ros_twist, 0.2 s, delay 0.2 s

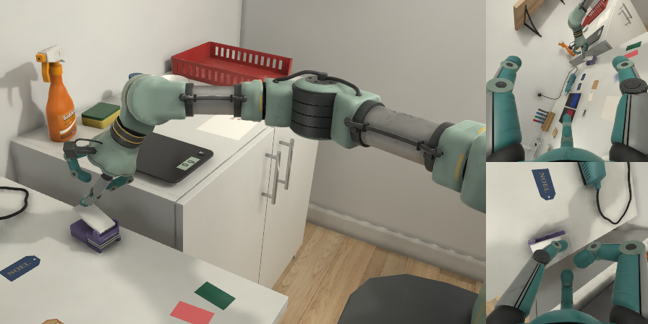R 748 -197 93, 47 22 -85, 62 -77 14, 14, tips 0 -7 150, 16 10 109, -17 10 108. L 411 207 283, 66 -75 -7, -72 -60 -36, 142, tips 0 82 147, 71 -41 147, -71 -41 147. Camera 174 333 594, 38 -79 -49, -88 -47 6

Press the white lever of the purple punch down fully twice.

right_twist: {linear: {x: 0.005, y: -0.003, z: -0.066}, angular: {x: 0.00, y: 0.00, z: 0.00}}
right_gripper: {position: 0.010}
right_thumb: {thumb_x: 0.000, thumb_y: 0.000, thumb_z: 0.000}
right_index: {index_x: 0.000, index_y: 0.000, index_z: 0.000}
right_middle: {middle_x: 0.000, middle_y: 0.000, middle_z: 0.000}
left_twist: {linear: {x: 0.001, y: -0.001, z: 0.000}, angular: {x: 0.00, y: 0.00, z: 0.00}}
left_gripper: {position: 0.142}
left_thumb: {thumb_x: 0.000, thumb_y: 0.000, thumb_z: 0.000}
left_index: {index_x: 0.000, index_y: 0.000, index_z: 0.000}
left_middle: {middle_x: 0.000, middle_y: 0.000, middle_z: 0.000}
